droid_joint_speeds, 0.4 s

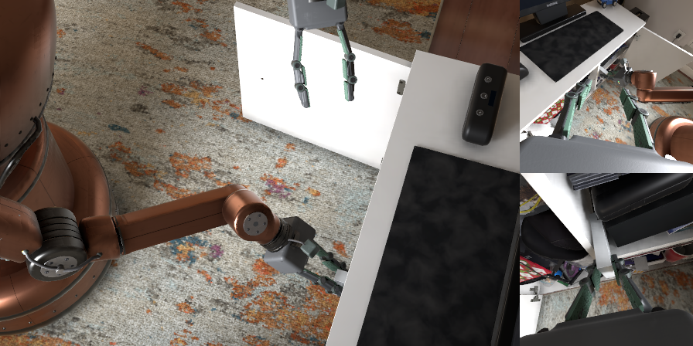R joints 48 -5 -28 58 -30 -49 56, 815 22 322, 71 1 -71, 1 -100 0, 24. L joints 39 55 0 120 81 -79 -20, 707 235 645, 33 -62 -71, -88 -47 0, 66. Torso joints 66. Camera 881 -548 1829, -17 44 -88, 95 32 -3

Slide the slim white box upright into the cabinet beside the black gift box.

[0.00, 0.00, 0.00, -0.01, 0.00, 0.00, 0.00, 0.86, 0.00, 0.00, 0.00, 0.00, 0.00, 0.00, 0.00, 0.52, 0.000]
